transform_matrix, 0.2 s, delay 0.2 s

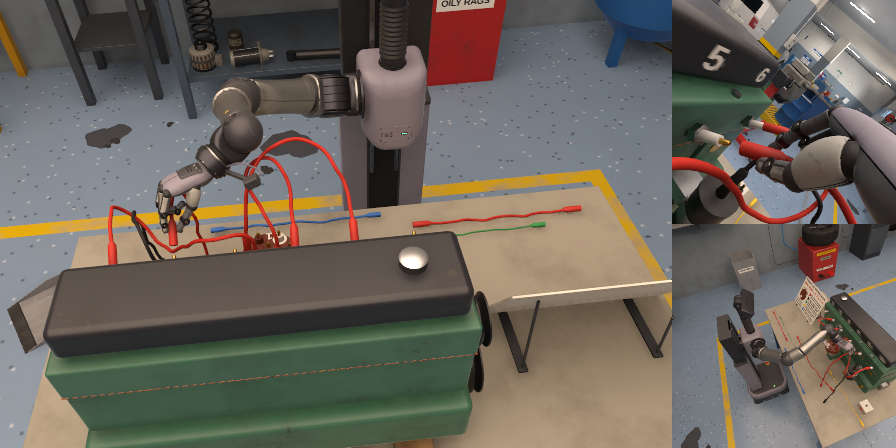R 591 -464 348, 30 -32 -90, 31 -86 41, 0, tips 20 32 105, 19 55 107, 4 29 63, -8 30 86. Base. Camera 1344 -209 1102, -69 3 -72, 8 100 -4
matrix: 0.902 0.309 0.300 0.591 0.401 -0.858 -0.321 -0.464 0.158 0.410 -0.898 0.348; gripper: 0.000; thumb: 0.020 0.032 0.105; index: 0.019 0.055 0.107; middle: 0.004 0.029 0.063; ring: -0.008 0.030 0.086
base: 0.000 0.000 0.000

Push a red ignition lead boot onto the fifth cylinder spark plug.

matrix: 0.903 0.309 0.298 0.591 0.400 -0.858 -0.321 -0.464 0.156 0.409 -0.899 0.349; thumb: 0.019 0.042 0.102; index: 0.018 0.046 0.105; middle: 0.004 0.029 0.065; ring: -0.008 0.029 0.084
